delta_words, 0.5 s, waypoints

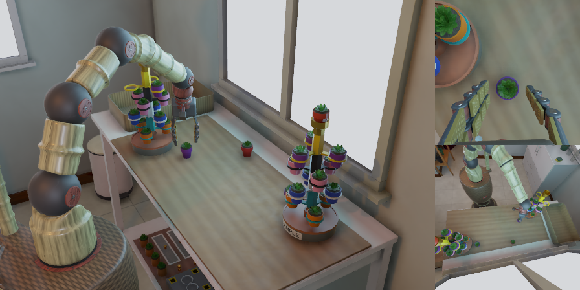R -141 896 1605, -1 99 15, 100 0 6, 66. Base. Camera 992, -1 50 87, 100 2 0

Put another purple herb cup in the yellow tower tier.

R left 1 down 36 away 1 tipaway 0 close 6 B500500500
